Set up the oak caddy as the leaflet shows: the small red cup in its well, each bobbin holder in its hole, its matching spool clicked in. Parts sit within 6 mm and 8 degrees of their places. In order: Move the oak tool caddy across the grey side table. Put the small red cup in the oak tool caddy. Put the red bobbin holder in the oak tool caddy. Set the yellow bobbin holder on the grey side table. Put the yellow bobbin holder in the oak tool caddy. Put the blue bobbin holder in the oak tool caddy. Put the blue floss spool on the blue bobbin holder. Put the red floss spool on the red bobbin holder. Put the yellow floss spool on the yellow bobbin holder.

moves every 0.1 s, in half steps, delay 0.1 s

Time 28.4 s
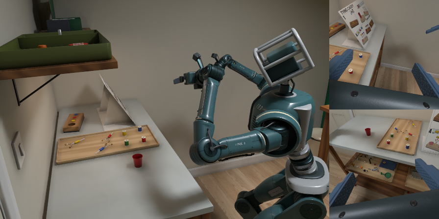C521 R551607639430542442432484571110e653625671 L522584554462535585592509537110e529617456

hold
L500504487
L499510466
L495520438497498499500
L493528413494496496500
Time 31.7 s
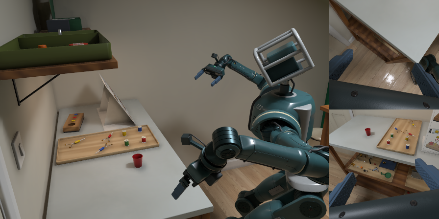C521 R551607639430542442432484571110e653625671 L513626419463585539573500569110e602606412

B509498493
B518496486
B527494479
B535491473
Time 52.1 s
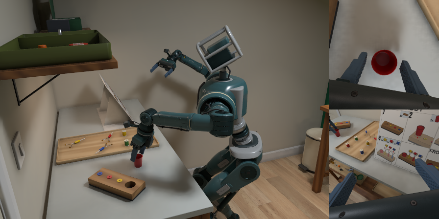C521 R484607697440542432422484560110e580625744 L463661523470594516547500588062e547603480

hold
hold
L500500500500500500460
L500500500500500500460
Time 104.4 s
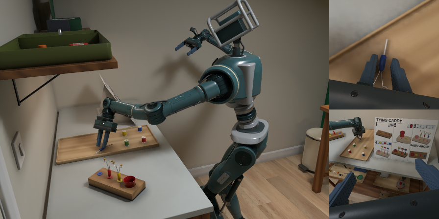C521 R524576711424542450440484578110e629593732 L414666558477587456412500547026e485613535

L498514501
hold
hold
L500500500500502500474
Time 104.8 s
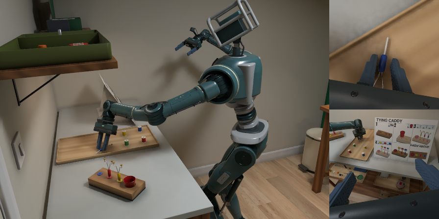C521 R524576711424542450440484578110e629593732 L414669558477587456412500547026e485614536

hold
hold
hold
hold
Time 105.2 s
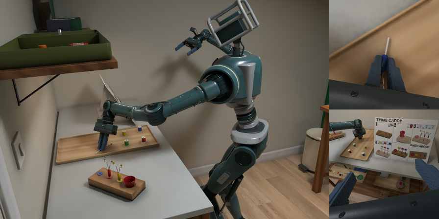C521 R524576711424542450440484578110e629593732 L414669558476587456412500548011e485614536

hold
L500498500
L500490500
L500478500
L500462500
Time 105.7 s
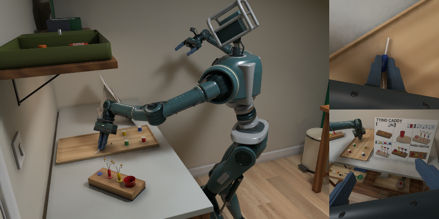C521 R524576711424542450440484578110e629593732 L414668558477587456412500548011e485614535

L500452500
L500458500
L500470500
L500484500
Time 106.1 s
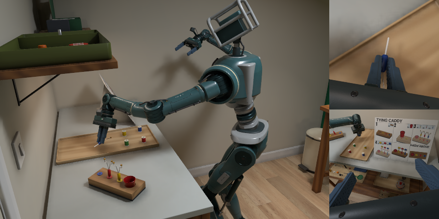C521 R524576711424542450440484578110e629593732 L414659558476587456412500548011e485610534

hold
L500500500
hold
L500496500
L501478497
L502458495502502499500
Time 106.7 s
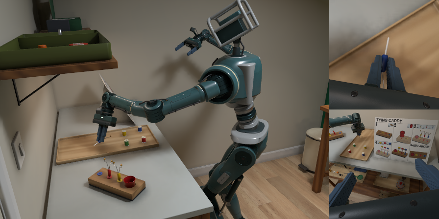C521 R524576711424542450440484578110e629593732 L414657558477587456412500548011e485610534

L506446488505512497500
L508450483511524495500
L508462479514532491500
L506476480515534489500
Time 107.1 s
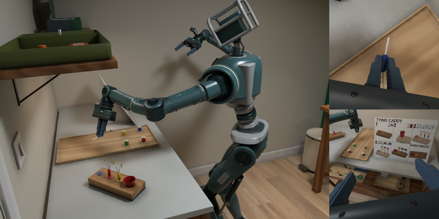C521 R524576711424542450440484578110e629593732 L415648556474589462417500555011e486606528

L506486484514534487500
L508490483514534487500
L508490483514534487500
L507492481511534486500
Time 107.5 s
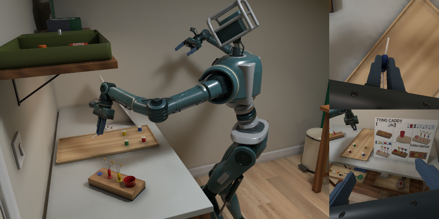C521 R524576711424542450440484578110e629593732 L416644552475594477433500574011e489603519

L507494481511534486500
L507496481510534484500
L508496480508534485500
L508498480508534483500
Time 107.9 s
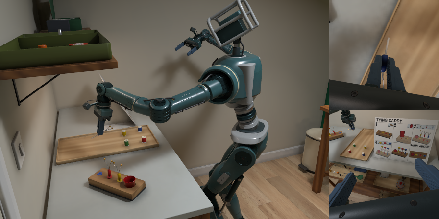C521 R524576711424542450440484578110e629593732 L418643548482598491453500588011e491602515

L508498480506534484500
L508498480506534484500
L508498480503534483500
L508498480502534481500
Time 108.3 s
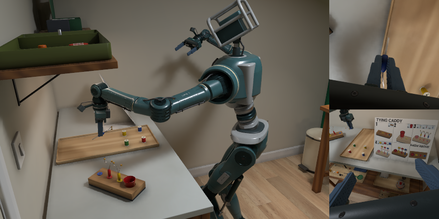C521 R524576711424542450440484578110e629593732 L420642544492600499476499597011e491601514

L508498483500534482500
L507498481500534482500
L508500480500534482500
L509500482499534483500
